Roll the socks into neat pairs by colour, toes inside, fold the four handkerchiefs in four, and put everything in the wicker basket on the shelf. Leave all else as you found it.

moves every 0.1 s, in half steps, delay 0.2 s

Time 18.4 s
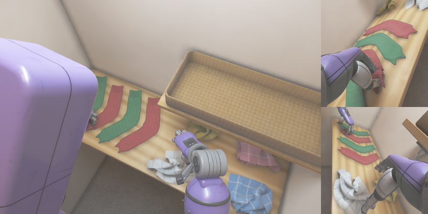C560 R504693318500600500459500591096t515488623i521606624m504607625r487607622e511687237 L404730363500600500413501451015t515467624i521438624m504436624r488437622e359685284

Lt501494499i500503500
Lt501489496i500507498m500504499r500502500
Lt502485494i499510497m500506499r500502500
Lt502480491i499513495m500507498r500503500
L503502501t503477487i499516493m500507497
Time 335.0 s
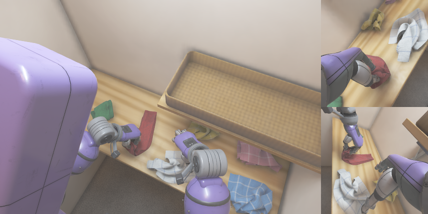C560 R504693318500600500459500591096t515488623i521606624m504607625r487607622e511686237 L454721336483598487423478440000t516460624i520443625m503448626r488452622e385691290

L512498514482496522500e530478566
L512500514482496522500e533476562
L512500514482496522500e533474559
L512502514481496520500e534470556
L511500512481496520500e536468551
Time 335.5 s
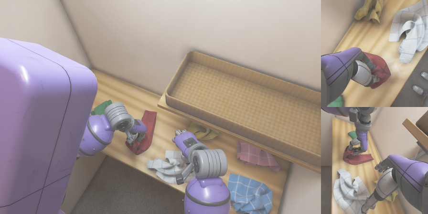C560 R504693318500600500459500591096t515488623i521606624m504607625r487607622e511686237 L457720339463588469433452443000t516460624i520443625m503448626r488452622e395685310

L508500509487498514500t506458474e527476535
hold
L500500500498500501500
hold
hold
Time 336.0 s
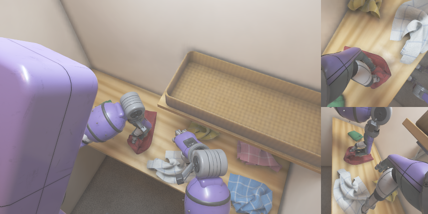C560 R504693318500600500459500591096t515488623i521606624m504607625r487607622e511686237 L458720341454579459441438448000t516460624i520443625m503448626r488452622e400680317

hold
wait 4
L516510516493494508500e528484521
L534520531487488514500e552464539
L541526539489486513500e556458542
L530528533494486506500e539466528
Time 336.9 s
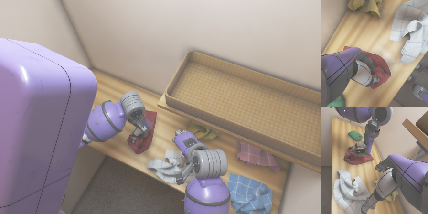C560 R504693318500600500459500591096t515488623i521606624m504607625r487607622e511686237 L459720342453577457443437448000t516460624i520443625m503448626r488452622e402679318

L515520519e520482514
L505508509500496500500e506494506
Le498502501
hold
hold
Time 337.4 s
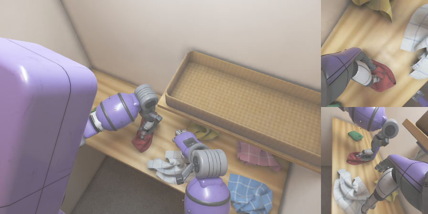C560 R504693318500600500459500591096t515488623i521606624m504607625r487607622e511687237 L466725348453572449451430447000t516460624i520443625m503448626r488452622e411672325

hold
hold
L499500498508500493500t506459475e478504501
L499500498515500487500t504467483i499519492m502511494r500498500e458506503
L499500498520500482500t501486494i500509497m501502497r500494500
